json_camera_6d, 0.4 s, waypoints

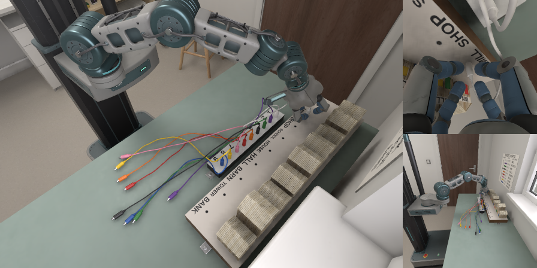R 352 -85 773, 53 35 77, 48 -87 6, 31, tips 0 -26 158, 24 0 157, 0 23 157, -24 0 157. Camera 1404, -5 -60 -80
{"arm": {"position": [0.352, -0.085, 0.773], "rotation": [-0.695, -0.339, 0.634, 0.485, -0.872, 0.065], "gripper": 0.031, "thumb": [0.000, -0.026, 0.158], "index": [0.024, 0.000, 0.157], "middle": [0.000, 0.023, 0.157], "ring": [-0.024, 0.000, 0.157]}}

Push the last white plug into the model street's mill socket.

{"arm": {"position": [0.326, -0.113, 0.734], "rotation": [-0.705, -0.337, 0.624, 0.483, -0.873, 0.073], "gripper": 0.024, "thumb": [0.000, -0.021, 0.156], "index": [0.020, 0.000, 0.156], "middle": [0.000, 0.019, 0.156], "ring": [-0.020, 0.000, 0.156]}}
